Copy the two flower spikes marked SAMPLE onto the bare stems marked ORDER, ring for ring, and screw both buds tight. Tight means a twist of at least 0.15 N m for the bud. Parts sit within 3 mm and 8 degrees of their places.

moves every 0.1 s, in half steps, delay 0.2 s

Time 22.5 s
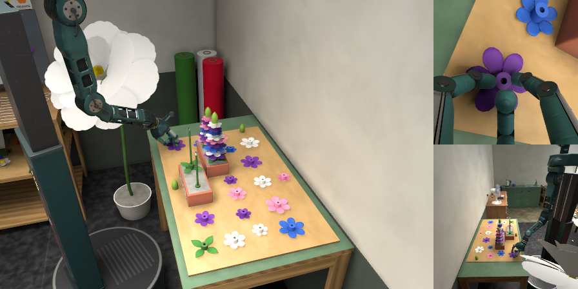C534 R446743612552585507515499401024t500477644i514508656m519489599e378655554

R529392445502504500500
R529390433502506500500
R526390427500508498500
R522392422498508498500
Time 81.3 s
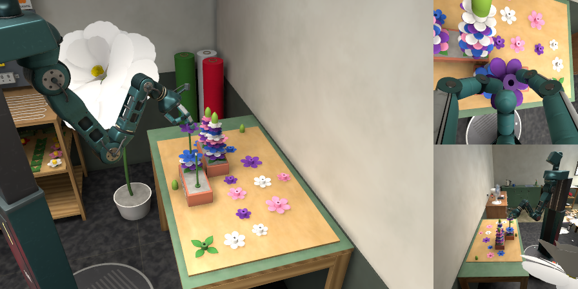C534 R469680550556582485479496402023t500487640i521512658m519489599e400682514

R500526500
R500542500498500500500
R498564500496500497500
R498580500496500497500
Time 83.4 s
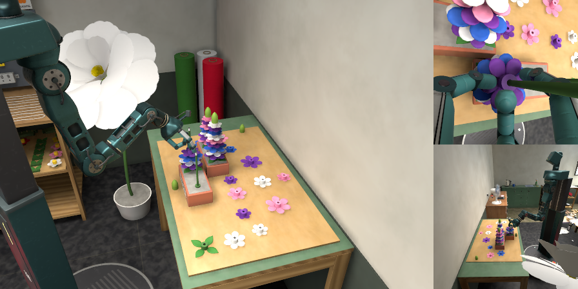C534 R469709550557580482479493402033t500477644i527515656m519489599e387687504

Ri498499499
Rt500501500i498499498
Ri498499498
R496498499i498499498
R487484493
R477464485500498500500
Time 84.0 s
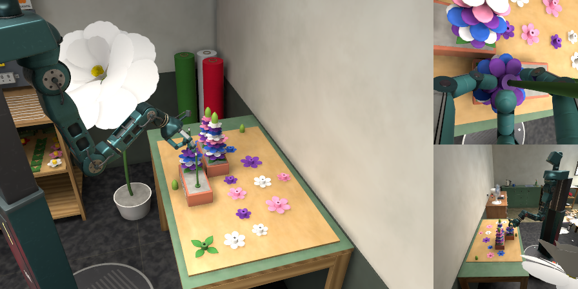C534 R469709550557580482479493402033t500478644i527516654m519489599e387687504

R471440465502494502500
R475424444501490506500
R498420422503482507500
R529424412503472505500
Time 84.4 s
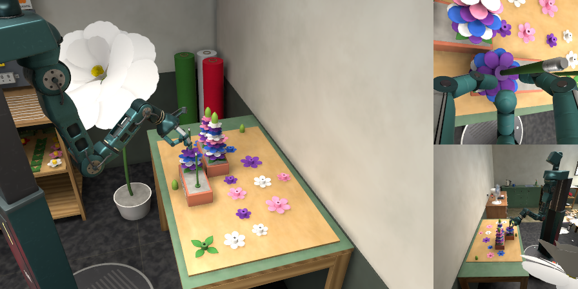C534 R465702547557581484481494402031t500479644i526515653m519489599e385688502

R568446418504470503500
R600468433502474502500
R618496455501482504500
R622518475503488505500
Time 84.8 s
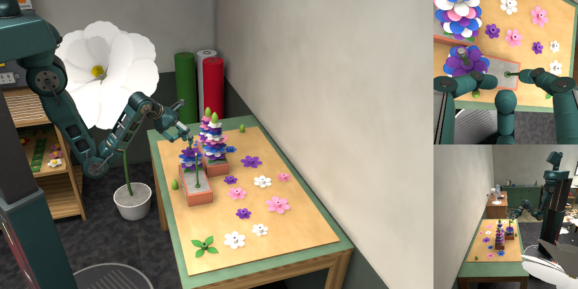C534 R469688531556583496499496400031t500479644i525515653m519489599e394686500

R617544490504490503500t500500501
R607564496504492501500
R592584499504492501500
R580598500504494501500
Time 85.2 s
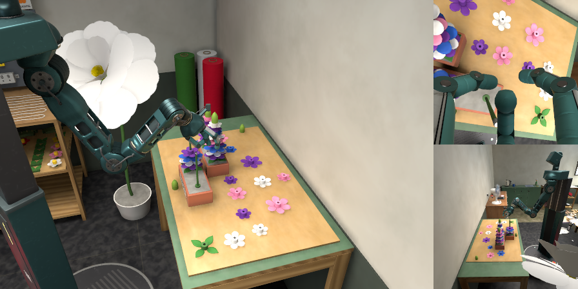C534 R491689525554584503509498400031t500479644i526515653m519489599e412680498

R566612499
R547618498500498498500
R528616496
R511604496
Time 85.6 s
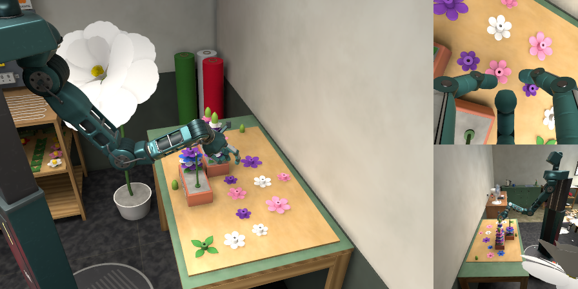C534 R511710525552585508514501401031t500479645i526515653m519489599e420676497

R501582496498500500500
R496558497
R496530497498502500500
hold
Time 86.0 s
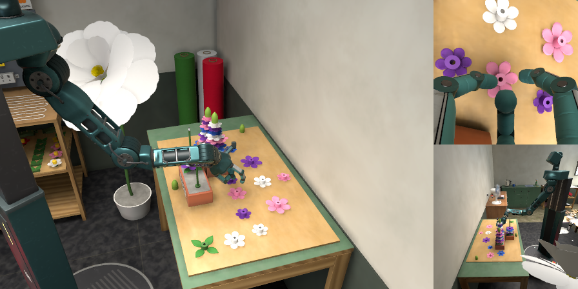C534 R515731524552585508515500401031t500479645i526515653m519489599e422675497

hold
hold
R502518500
R504536499
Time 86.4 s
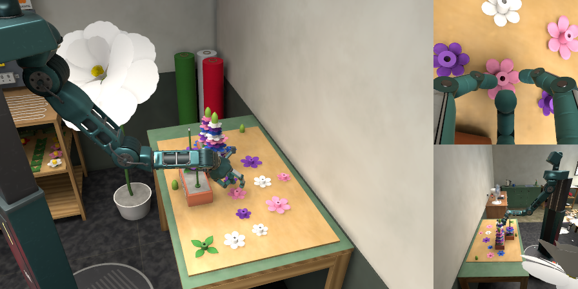C534 R515735523552585507514499401031t500479645i526515653m519489599e422675497

R502542498
R502536498
R500524500
hold
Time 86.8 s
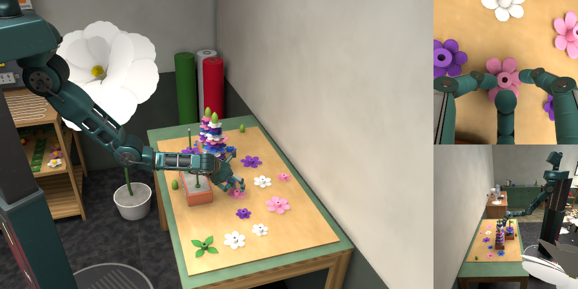C534 R515741523552585507514499401031t500479645i526515653m519489599e424673497

hold
hold
Rt500501500i496498501
hold
Ri496498501
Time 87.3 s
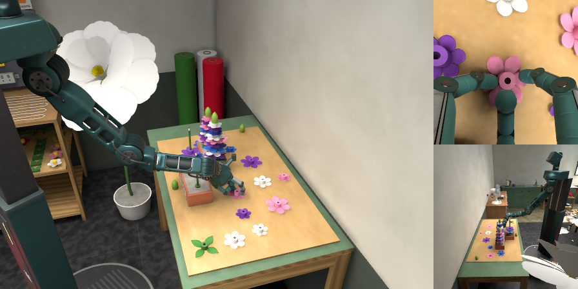C534 R515744523552585507514499401031t500479645i525515653m519489599e426672497

Ri496498501
Ri496498501
Ri496498501
Ri496498501
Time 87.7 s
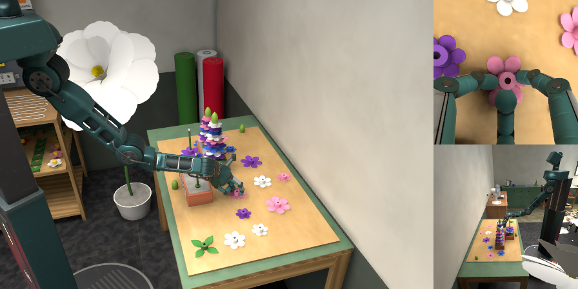C534 R515744523552585507514499401028t500480645i521512654m519489599e425672497

Rt500501499i496498500
Rt500501498i496498500
Ri496497500
Ri495497500
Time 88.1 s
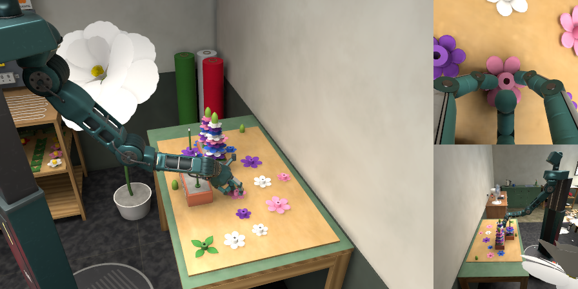C534 R515744523552585507514499401025t500480644i519511656m519489599e425672497

Rt500501498i495497499
R500496502
R501478504t500502498
R505454507
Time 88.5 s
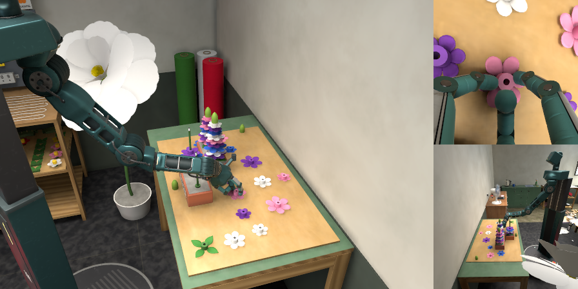C534 R515743523552585507514499401024t500480643i517510657m519489599e425672497

R504424511
R497402516500502500500
R483386521498508502500
R470380524496512501500
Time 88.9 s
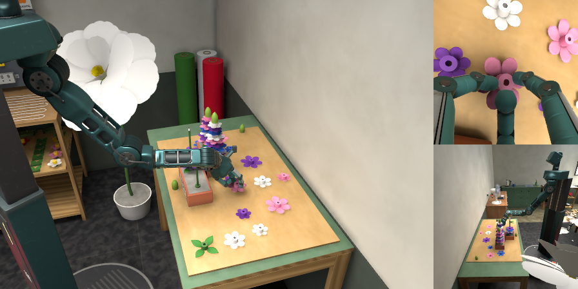C534 R516732525552585507514499401024t500480642i517510656m519489599e423674498

R459382528494518499500
R450386532496522499500
R440390534500526498500
R433394535502528498500
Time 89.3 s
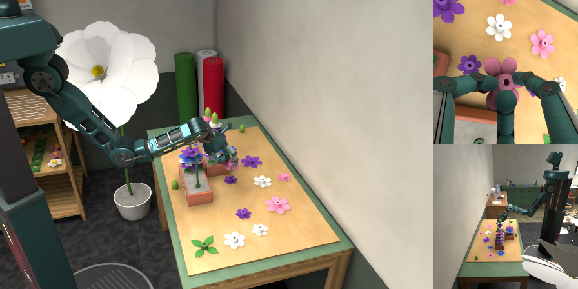C534 R509708530553585499504496400024t500480642i517510656m519489599e418677501

R427400538502530498500
R422404541500532498500
R415414545501536496500
R410426549501542496500
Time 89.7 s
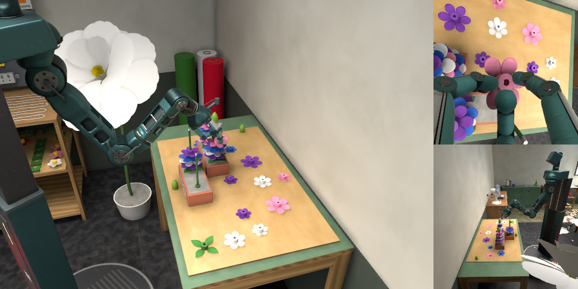C534 R495686537553584489484498401024t500480642i517510656m519489599e414678507

R410452550502542498500
R414476547502538498500
R436504533502528498500
R461520520500516498500
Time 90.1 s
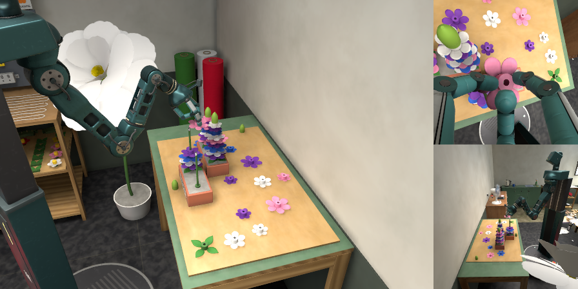C534 R478674545550583477460499408024t500480642i517510656m519489599e409678518

R484520507
R498508502500502500500
hold
hold
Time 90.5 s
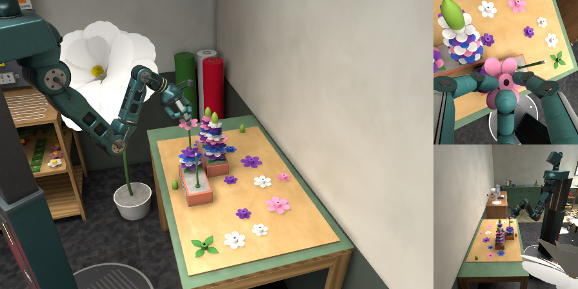C534 R468676550548583471448501415024t500480642i517510656m519489599e403679522

R502504500487500505500
R502508498478500508500
R502510498482500506500
R502510500
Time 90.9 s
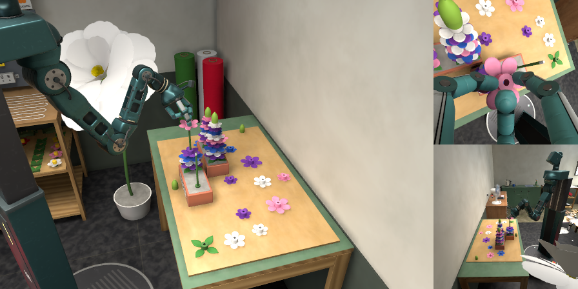C534 R469676550547583469447498415024t500480642i517510656m519489599e403679522

R500508500
R498508498
R498510500
R500512500
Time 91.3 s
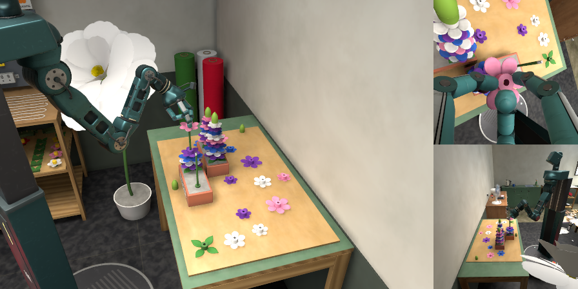C534 R469678550544581462447489416024t500480642i517510656m519489599e404678524

hold
R500504500
hold
hold
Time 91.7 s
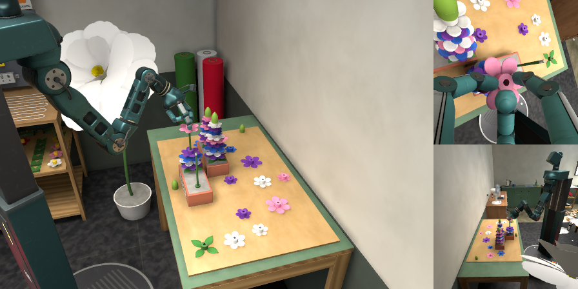C534 R469680549544581462448490416024t500480642i517510656m519489599e403679523

R500504498
R500510498
R500530498496500499500
R500554500494500499500
R500580502494500499500
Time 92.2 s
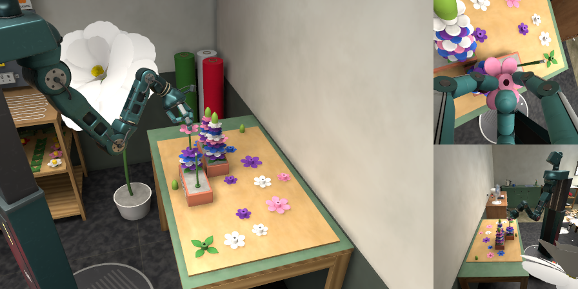C534 R469681549544581462448490416024t500480642i517510656m519489599e402679522

R500594502494500499500t500501502
R498584500t500502502
R500562500t500504502
R500534500t500505500
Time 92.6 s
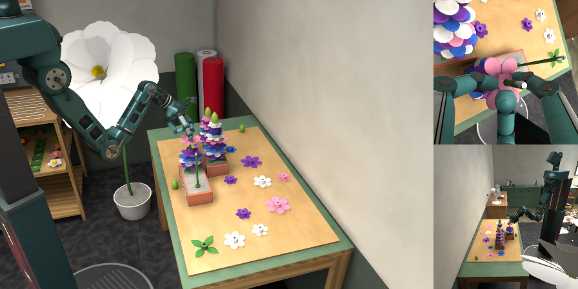C534 R469696549545579459447486416024t500480642i516509656m519489599e396683517

Rt500506498
Rt500504498
hold
Rt500492502i504502500
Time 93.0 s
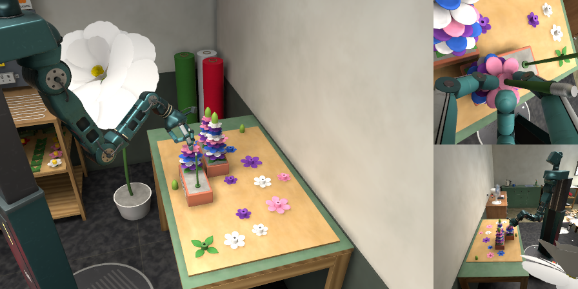C534 R469704550545579458447486416023t500481644i517510657m519489599e394684514

Rt500493501
Rt500494500
Rt500494500i504502500
Rt500496499i504502499
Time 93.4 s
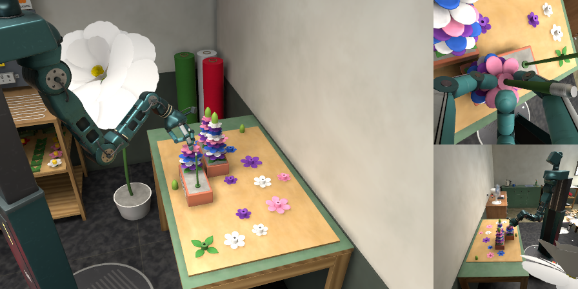C534 R469704549545579458447486416028t500477645i519511657m519489599e394684514

Rt500502499i504502499
Rt500507498i504502499
Rt500511497i501501499
Rt500504500i500500499
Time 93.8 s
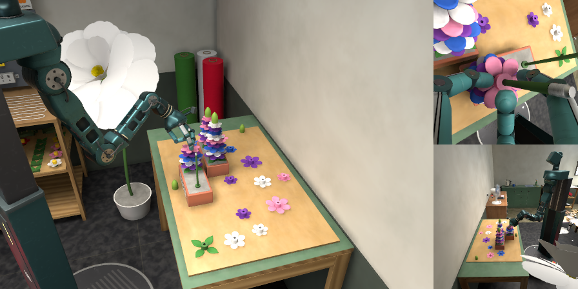C534 R469704549545579459447486416033t500473644i523513656m519489599e394684514

R500500500t500499502i499500499
Rt500496502i500500499
Rt500496501
Rt500497501
